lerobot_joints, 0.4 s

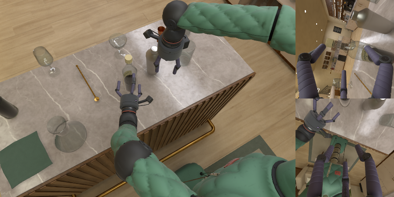R joints -26 45 8 66 -19 71 159, 599 49 402, 0 0 -100, 82 -57 0, 63. L joints 21 45 46 65 125 65 -43, 708 152 218, 87 -50 0, -35 -61 -71, 102. Torso joints 468. Camera 264 341 1047, 35 -23 -91, -48 -87 4
{"right_j1.pos": -25.9, "right_j2.pos": 45.2, "right_j3.pos": 7.9, "right_j4.pos": 65.6, "right_j5.pos": -19.1, "right_j6.pos": 71.4, "right_j7.pos": 158.7, "right_grip.pos": 62, "left_j1.pos": 20.5, "left_j2.pos": 45.1, "left_j3.pos": 46.0, "left_j4.pos": 64.9, "left_j5.pos": 125.2, "left_j6.pos": 65.2, "left_j7.pos": -43.3, "left_grip.pos": 100, "t1.pos": 467.8}

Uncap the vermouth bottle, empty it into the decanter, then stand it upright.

{"right_j1.pos": -25.9, "right_j2.pos": 45.3, "right_j3.pos": 7.9, "right_j4.pos": 65.5, "right_j5.pos": -19.1, "right_j6.pos": 71.4, "right_j7.pos": 158.7, "right_grip.pos": 62, "left_j1.pos": 17.2, "left_j2.pos": 53.5, "left_j3.pos": 41.4, "left_j4.pos": 56.7, "left_j5.pos": 126.8, "left_j6.pos": 61.4, "left_j7.pos": -40.2, "left_grip.pos": 100, "t1.pos": 467.8}
